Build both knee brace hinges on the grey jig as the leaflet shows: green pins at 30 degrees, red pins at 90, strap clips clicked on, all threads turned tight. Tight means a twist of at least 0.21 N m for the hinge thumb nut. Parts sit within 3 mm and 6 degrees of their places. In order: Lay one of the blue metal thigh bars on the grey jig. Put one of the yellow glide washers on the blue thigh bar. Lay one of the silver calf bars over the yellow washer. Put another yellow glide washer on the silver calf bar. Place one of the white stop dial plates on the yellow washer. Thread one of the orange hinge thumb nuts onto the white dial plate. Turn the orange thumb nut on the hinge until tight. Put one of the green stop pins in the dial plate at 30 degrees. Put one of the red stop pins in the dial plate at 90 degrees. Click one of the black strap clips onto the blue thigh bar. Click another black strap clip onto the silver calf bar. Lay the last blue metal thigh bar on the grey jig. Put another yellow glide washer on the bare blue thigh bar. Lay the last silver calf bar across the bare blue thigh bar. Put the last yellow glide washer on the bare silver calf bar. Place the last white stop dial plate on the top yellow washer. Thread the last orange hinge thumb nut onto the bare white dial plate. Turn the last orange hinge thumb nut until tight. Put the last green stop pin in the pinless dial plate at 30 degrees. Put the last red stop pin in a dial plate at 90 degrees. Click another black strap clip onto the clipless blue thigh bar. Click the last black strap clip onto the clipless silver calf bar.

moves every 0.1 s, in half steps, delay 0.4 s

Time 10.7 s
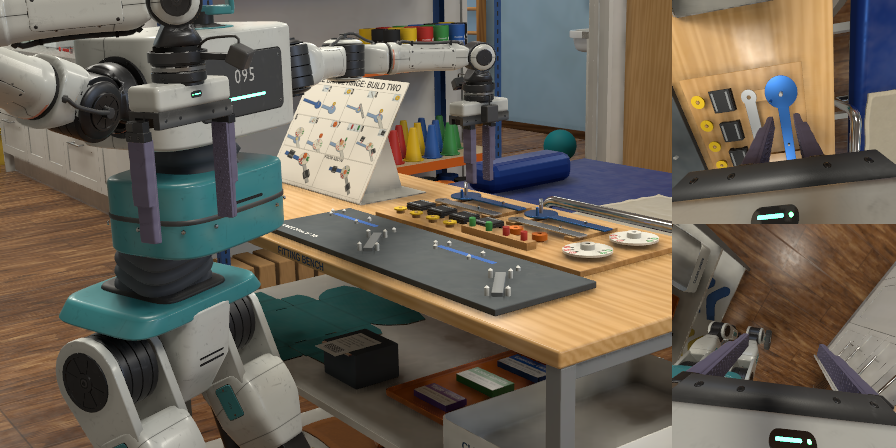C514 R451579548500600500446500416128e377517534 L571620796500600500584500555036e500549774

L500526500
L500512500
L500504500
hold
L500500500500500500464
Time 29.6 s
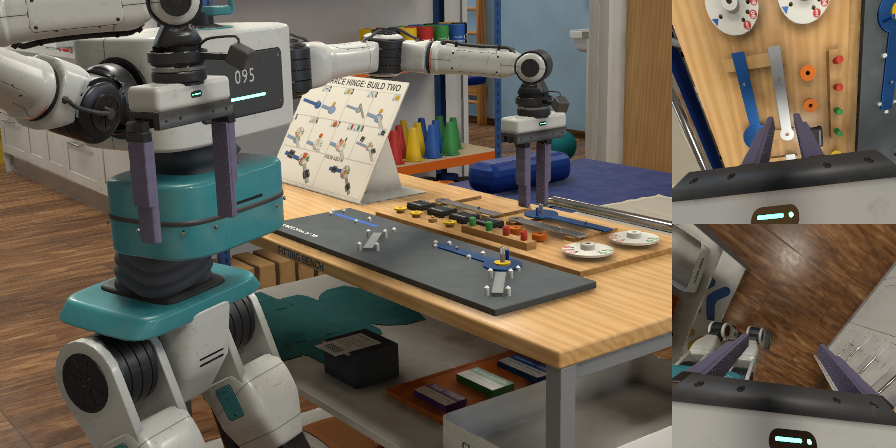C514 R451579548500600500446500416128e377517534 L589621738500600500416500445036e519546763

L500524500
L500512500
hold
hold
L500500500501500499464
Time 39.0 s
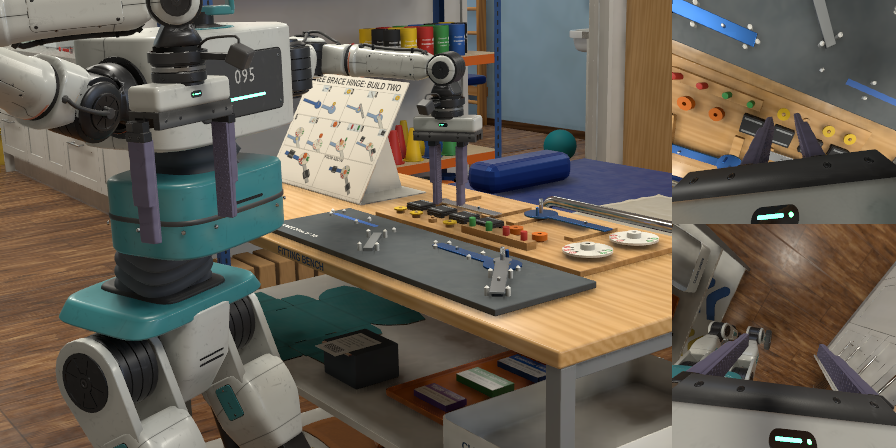C514 R451579548500600500446500416128e377517534 L549621748500600500411500545038e480547778

L501532499
L500538500
L500534500
L500524500
L500512500
hold
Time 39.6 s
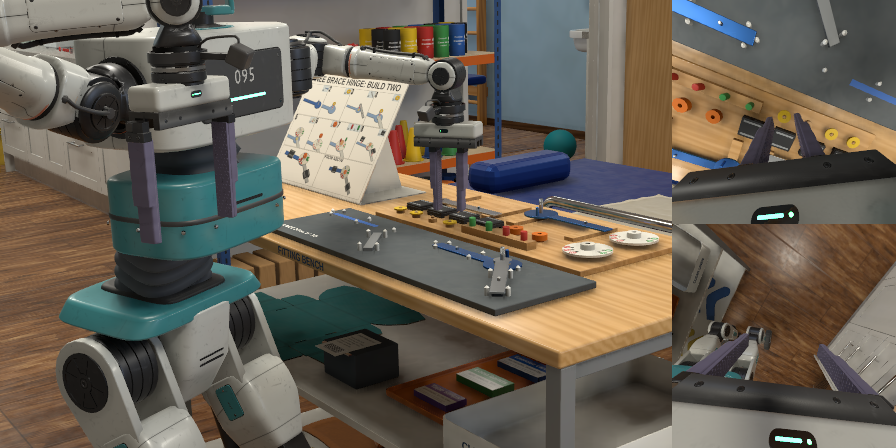C514 R451579548500600500446500416128e377517534 L549626748500600500411500545038e481547778

hold
L500500500500500500462
hold
hold
hold
hold
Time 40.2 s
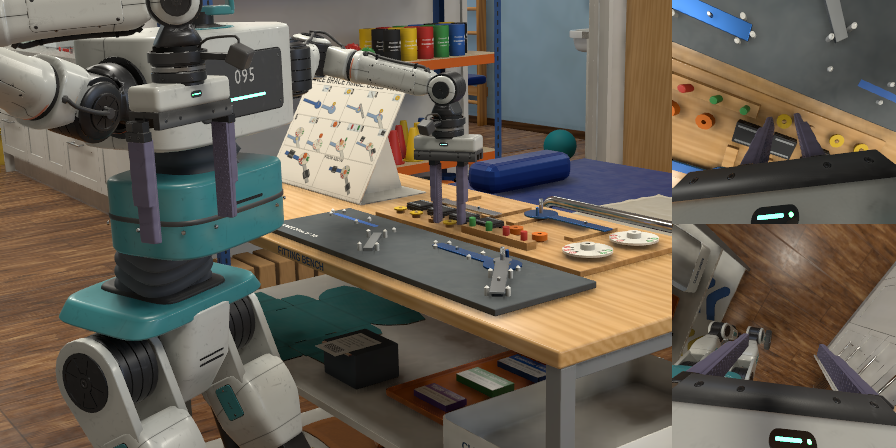C514 R451579548500600500446500416128e377517534 L549630748500600500411500545038e482547778

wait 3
L500486500
L500472500e497504500
L499458496e497504500
L502448487e504504499
L508456458
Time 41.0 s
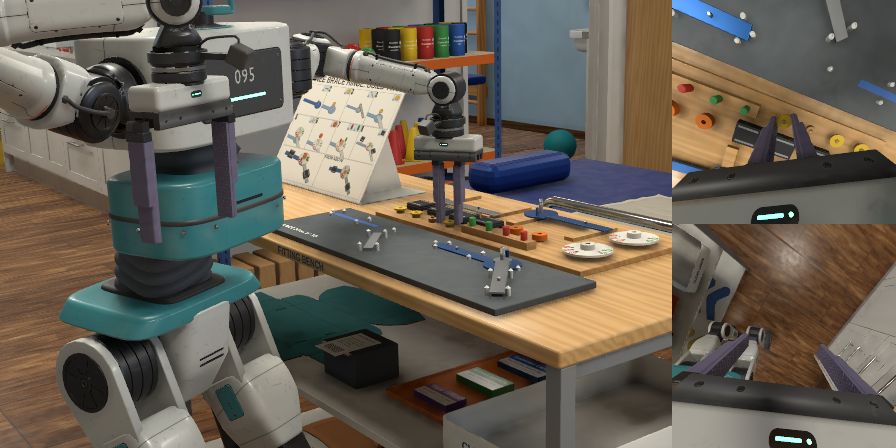C514 R451579549500600500446500416128e377517534 L550629748501600500411500545025e482547778

L515474424
L521488401
L523496382
L525500375499500501500
L525502375
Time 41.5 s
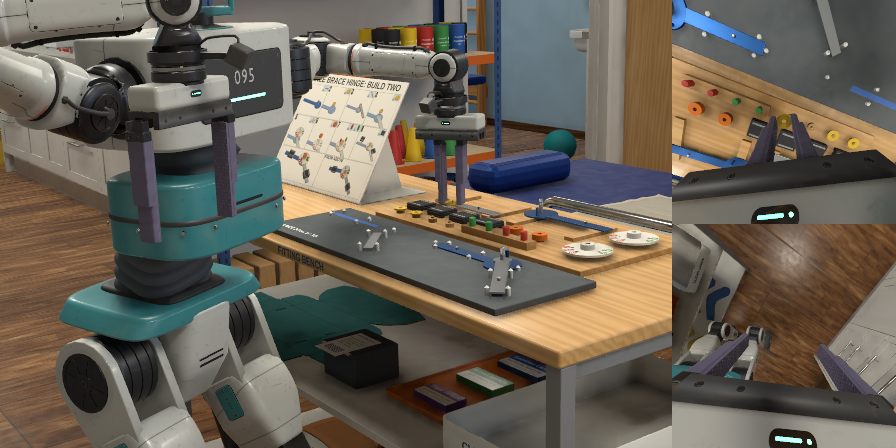C514 R451579549500600500446500416128e377517534 L551618739501600500411500545025e486547777

L525500375
L524500377
L523500382
L520500393e580496428
L514500417e558494442
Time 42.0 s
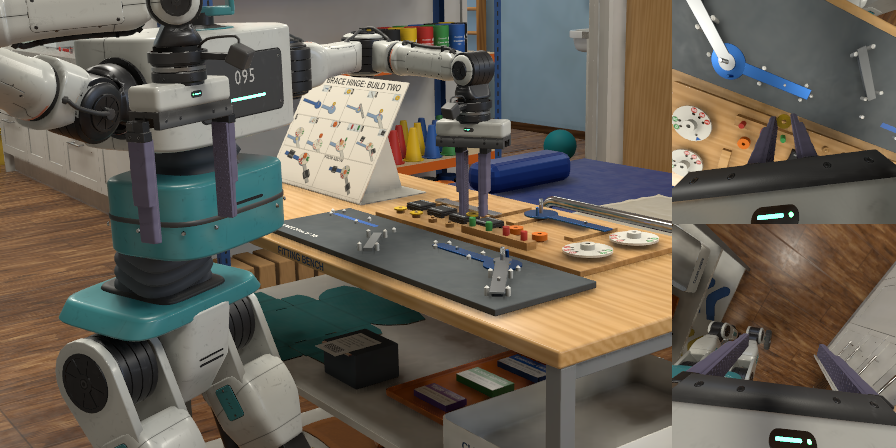C514 R451579549500600500446500416128e377517534 L558618705499600501411499545025e515546766

L512502441e538498458
L508504464e523500474
L506506476e515500484
L505508482e511502485
L504512486e508504488
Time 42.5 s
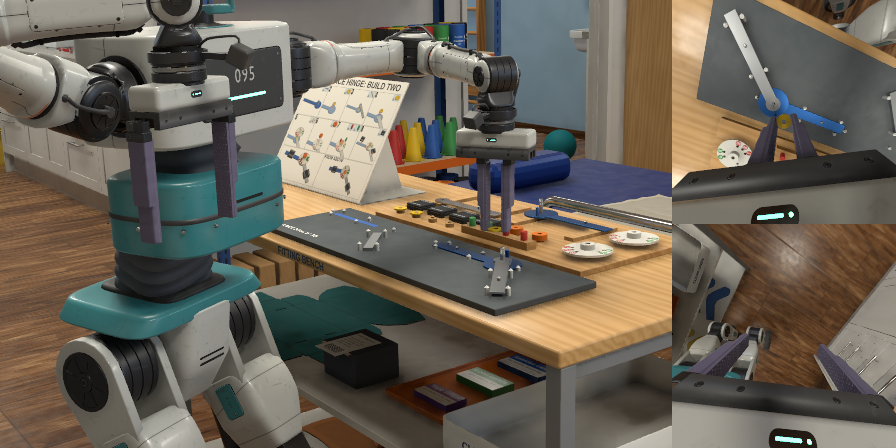C514 R451579548500600500446500416128e377517534 L563618679500600500411499545025e535546748

L500516492e506502492
L500516497
hold
L500502500
hold
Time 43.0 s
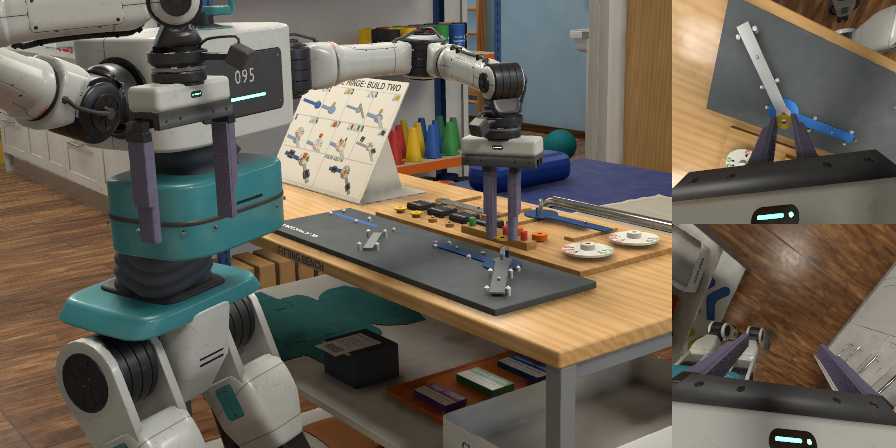C514 R451579548500600500446500416128e377517534 L564621674500600500411500545025e537546744

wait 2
L500502500
L501506499
L500508497
L499510499
L500510500
L500510500
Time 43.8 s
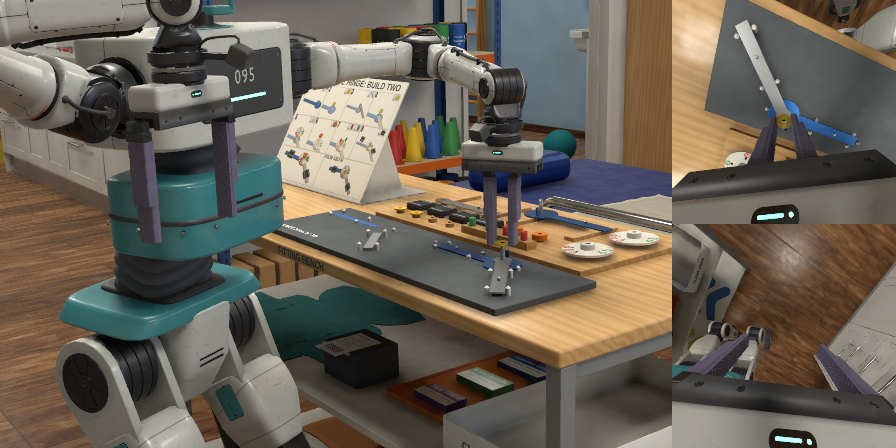C514 R451579548500600500446500416128e377517534 L564622674500600500411500545025e538547744

L500510500
L500510500
L500508500
L500508500
L500510500
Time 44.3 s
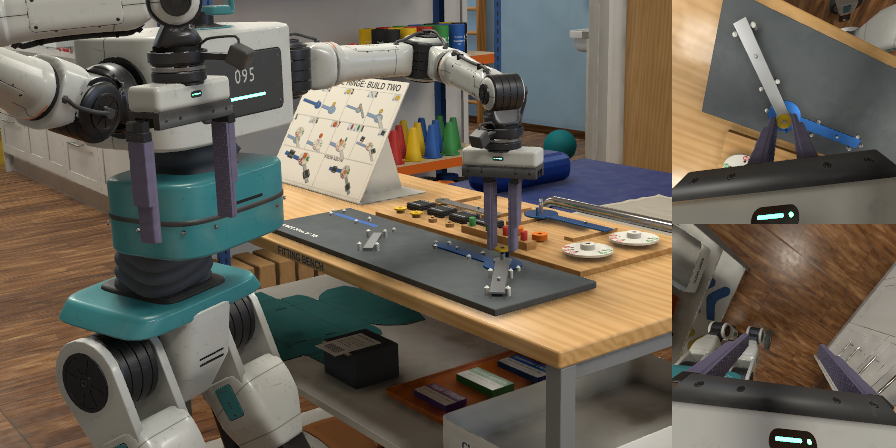C514 R451579548500600500446500416128e377517534 L564625674500600500411500545025e538547744

L500512500
L500510500
L500508500
L500506500500500500510
L500504500500500500508
